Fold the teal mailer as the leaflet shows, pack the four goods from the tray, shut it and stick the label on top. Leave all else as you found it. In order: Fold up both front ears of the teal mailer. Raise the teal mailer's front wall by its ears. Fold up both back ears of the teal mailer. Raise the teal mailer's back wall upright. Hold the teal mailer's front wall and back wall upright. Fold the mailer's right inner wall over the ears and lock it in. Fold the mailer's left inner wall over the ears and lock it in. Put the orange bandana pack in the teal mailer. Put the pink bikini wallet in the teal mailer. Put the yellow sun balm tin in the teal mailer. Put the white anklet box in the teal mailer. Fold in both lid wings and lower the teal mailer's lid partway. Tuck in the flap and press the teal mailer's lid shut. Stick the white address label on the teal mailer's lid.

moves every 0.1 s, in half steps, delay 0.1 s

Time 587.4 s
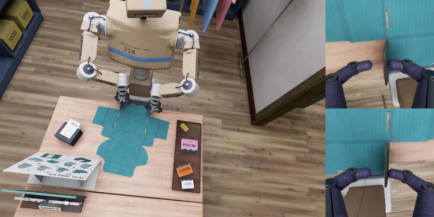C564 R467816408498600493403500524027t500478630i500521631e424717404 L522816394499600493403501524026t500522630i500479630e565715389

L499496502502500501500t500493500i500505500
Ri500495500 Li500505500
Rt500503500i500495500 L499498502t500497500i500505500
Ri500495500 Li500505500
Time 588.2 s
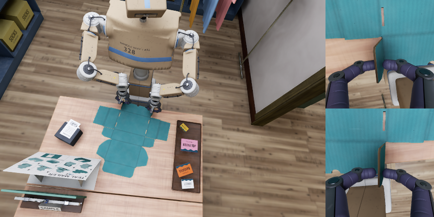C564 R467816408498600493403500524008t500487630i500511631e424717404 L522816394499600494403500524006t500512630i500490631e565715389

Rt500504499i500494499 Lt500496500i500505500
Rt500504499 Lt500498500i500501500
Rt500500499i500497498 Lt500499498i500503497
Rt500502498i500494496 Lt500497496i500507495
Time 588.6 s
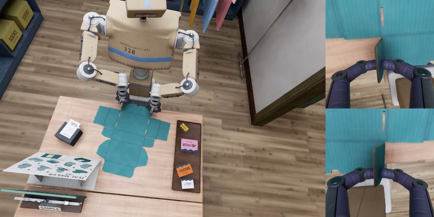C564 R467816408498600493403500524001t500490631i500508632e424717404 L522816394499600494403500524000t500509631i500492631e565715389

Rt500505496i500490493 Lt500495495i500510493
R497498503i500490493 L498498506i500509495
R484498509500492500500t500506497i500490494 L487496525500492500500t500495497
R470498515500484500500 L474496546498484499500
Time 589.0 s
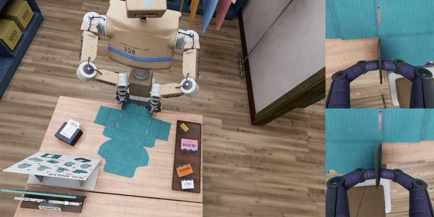C564 R466816408498600493403500523000t500490629i500506630e424717404 L522816395499600494403500523000t500509629i500494629e565715389

R465498518500482500500 L473496556498480499500
R472498516501480498500 L477498556500480500500
R484498509 L486498535500488500500
R495498503500496500500
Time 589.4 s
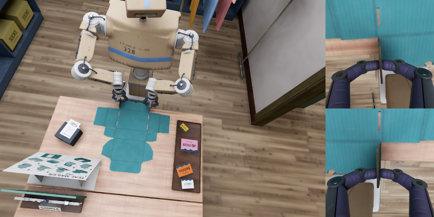C564 R459816411500600493400500509000t500491629i500506630e418717404 L516816406500600493400500509000t500509629i500494630e558718390

hold
hold
hold
hold
Lt500497499i500505498
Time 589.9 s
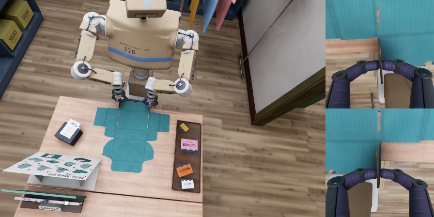C564 R459816411500600493400500509000t500491629i500506630e417716404 L516816406500600493400500509000t500509629i500494630e557719390

Lt500501500i500501500
Lt500502500i500498500
L501492503t500504500i500496500
L501472498t500510500i500488500
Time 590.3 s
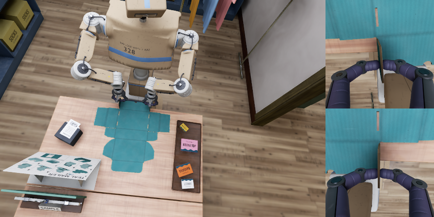C564 R459816411500600493400500509000t500491629i500506630e417716404 L516816406500600493400500509002t500511630i500492630e557719390

L499450491499496502500t500521500i500476500
L489444482503482509500t500521507i500468515
L480450472505466516500t500524515
L475466468508454522500t500518514i500485511
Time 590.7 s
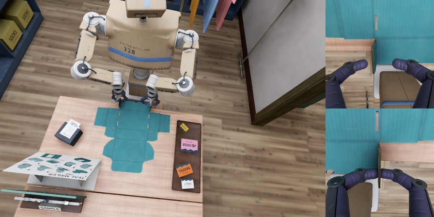C564 R459816411500600493400500509000t500491629i500506630e417716404 L514806403495600494400495499050t500532634i500466639e560713388

L472482470508448526500i500491504
L470490471508448526500i500494502
L468490468508446526500
L468492468510446527500t500502500
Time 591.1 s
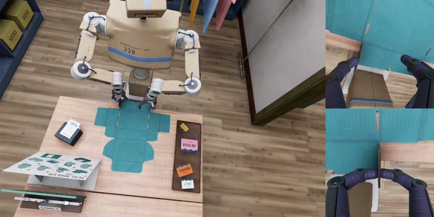C564 R459816411500600493400500509000t500491629i500506630e417717404 L508802395479598496410479461078t500547646i500453646e569713388

L466492470510446527500e531520508
L461498470511446523500t500501500e513520506
L455506470517446518500
L448516472523448514500
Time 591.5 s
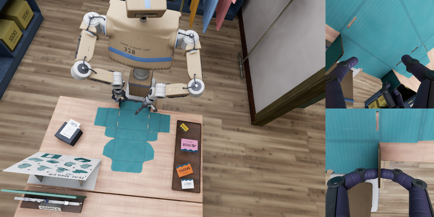C564 R460816411500600493400500509000t500491629i500506630e417717404 L499802388465593493439471426080t500549646i500452646e575717390

L442524472528448510500
L437528473531448508500
L439532473532452506500
L448544478528458505500
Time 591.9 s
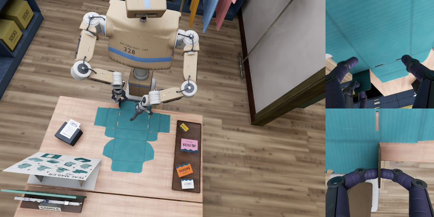C564 R459816411500600493400500509000t500491629i500506630e417717404 L486808382460592499474487404080t500549646i500452646e566724391

L459556484522466505500
L478552490509480503500
L494542498
L501530503
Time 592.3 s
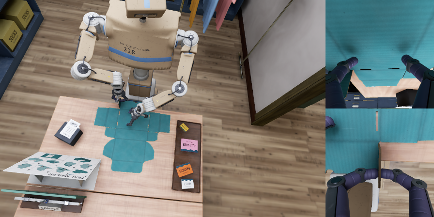C564 R459816411500600493400500509000t500491629i500506630e417717404 L479819378458591503495501400080t500549646i500452646e555732395

L501520503
L503514503
Li500502501
hold
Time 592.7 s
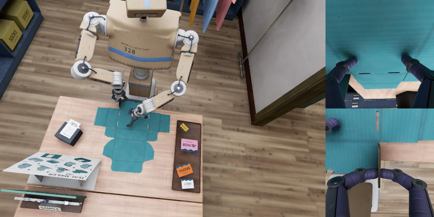C564 R459816411500600493400500509000t500491629i500506630e417717404 L479822378457590502495500400081t500548646i500451645e553734397

Li500502502
R500496500t500504498i500490493 Lt500501501i500503502
R501488490500496500500
R502478475500494500500
R502478463
R501482454 Li500504502
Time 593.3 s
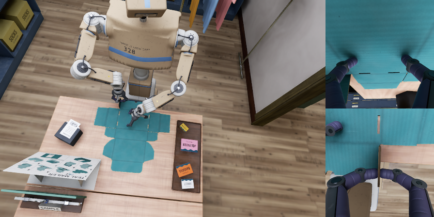C564 R460814408500600493400500506000t500491629i500506630e417715404 L479821378457590502495500400081t500548646i500451646e553734396

R498486449 Lt500501500
R497494446
R497502446 Li500502502
R496510448 Lt500499500
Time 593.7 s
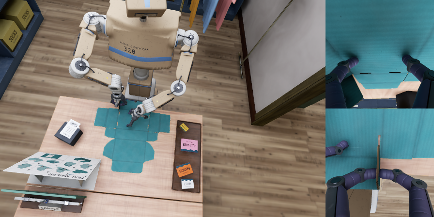C564 R459812399500600494400500506000t500490629i500505629e416711403 L479821378457590503495501400081t500550646i500453646e553734397

R498516455
R500520462i500491495
R498522468
R498522474
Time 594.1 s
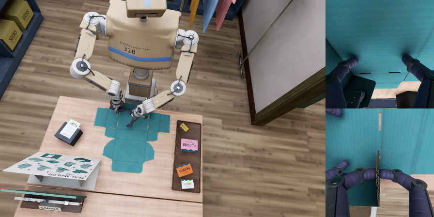C564 R459815389500600494400500506000t500490630i500505629e417713403 L479821378457590503495501400081t500549646i500452647e553734396

R499514485
Lt500499500i500502501
hold
hold
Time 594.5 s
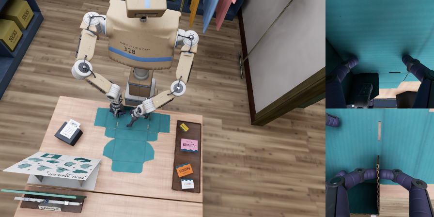C564 R459818385500600493400500506000t500490630i500505629e419715403 L479821378457590503495501400081t500549646i500452647e553734396

R503488511 Lt500498501
R504478525i500492496
R503476535
R502478539 Li500502501
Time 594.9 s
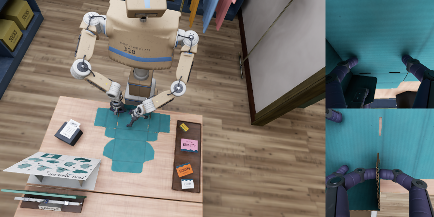C564 R459815389500600493400500506000t500490630i500505630e418713403 L479821378457590503495501400081t500549646i500452647e553734396

R502484539
R502488539
R503492524 Lt500498500
R501496509
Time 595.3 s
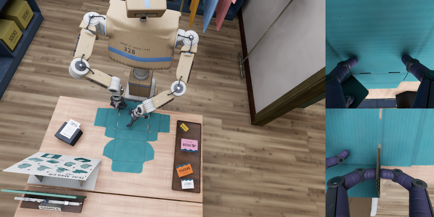C564 R459812396500600493400500506000t500490629i500506630e416712403 L479821378457590503495500400081t500549646i500452646e553734396

hold
hold
Rt500503498i500495497 Lt500491495i500513490
Rt500499500i500499500 Lt500488490
Rt500498500i500502500 Lt500487490i500515486
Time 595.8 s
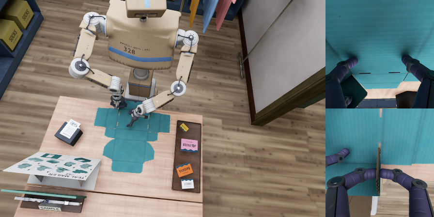C564 R460812396500600493400500506000t500490630i500506630e416712403 L478822378457590503495500400080t500549645i500453645e553734396

R499496502497500501500t500496500i500505500 Lt500486488i500504493
R500492494t500490500i500513500 L503492505t500496497i500504495
R499488483502498501500t500479501i500524500 L504478501500502500500
R499482470t500483501i500520500 L513472492494510498500t500502501
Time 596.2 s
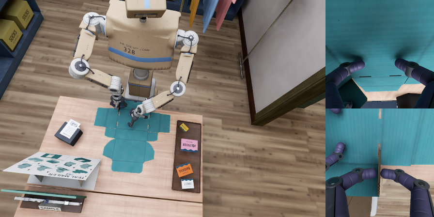C564 R459811395499600492400500506009t500485630i500511630e416711403 L479823378458591502494500400050t500533632i500467632e553735397

R497480463500500500500t500490501 L525470483486520497500t500499497i500501499
R492484460498500499500 L542470468478534497500t500496496i500499500
R488488454495500496500 L556470458470546494500t500497500i500504498
R483496450494502494500 L563472451466550493500t500497499i500501500
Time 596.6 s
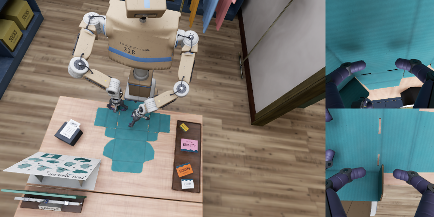C564 R459808388500600493400500505045t500468631i500530630e416708403 L484817373459591499480490403048t500534632i500469631e558729394

R478504453492502493500t500501499 L562474453469550492500t500499500i500504499
R475506454492500493500 L561478457472550490500t500496498i500507498
R474506451490500492500t500500499 L561484461470552488500t500500499i500499500
R475508449490500492500 L562490466472552484500
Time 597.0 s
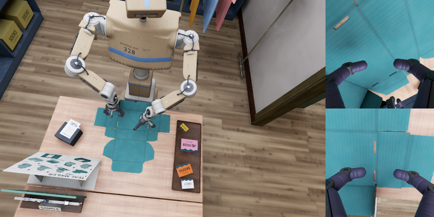C564 R454809376504599488400505506045t500469630i500531630e411708404 L498812363463593492445471422041t500531631i500473630e567721390

R474508451490500492500 L562496472475550481500
R474506451490502492500 L561498476475550479500
R473506453492502493500 L560500478477550480500
R475506454492500493500 L562502479476552477500
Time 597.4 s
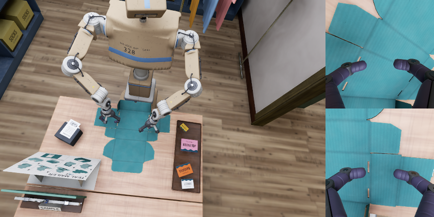C564 R449811364510598481401511506045t500469630i500531630e407710405 L511811355471595486416468456044t500531630i500470630e571714389

R480506460492500493500 L559504480476550477500
R483504469494500494500 L555502480479546480500
R487502477495500496500 L547500484482538484500e513496500
R493498489 L527500494489522490500e504504499
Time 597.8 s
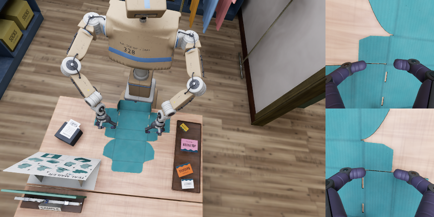C564 R444813355515596477401516505045t500469630i500531630e405712406 L524812350479596479403478495045t500531630i500470630e575710388

Le496504499
R499496502498502499500
hold
L499496502
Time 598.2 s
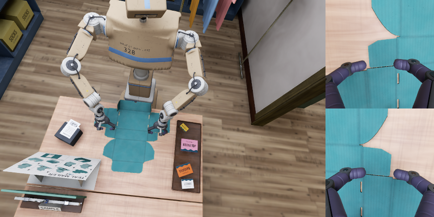C564 R443813353515596475402517505045t500469630i500531630e404713406 L528813349481595477402482506045t500531630i500470630e576709389

hold
hold
R503498505
hold
hold
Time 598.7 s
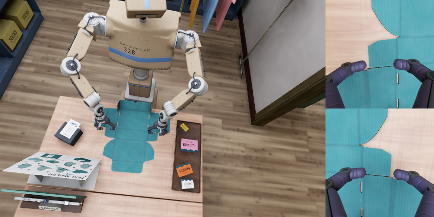C564 R444813353515596475402517506045t500469630i500531630e404713406 L528813349481595477402482506045t500531630i500470630e576709389

hold
R499518504 L499520502
R499540504 L499540502e487544506
R497546501 L499546504e487552508
R499540502 L501542504e485542508
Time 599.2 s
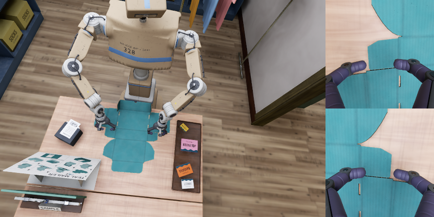C564 R444818353515596475402517506045t500469630i500531630e406716406 L527817348482595477402482505045t500531630i500470630e575714389

R499530504 L501532504500500500500e484530505
R499518504 L501518504e485520501
R499508504 L499506502e489512501
R501500504500498500500 L499500502i500499501
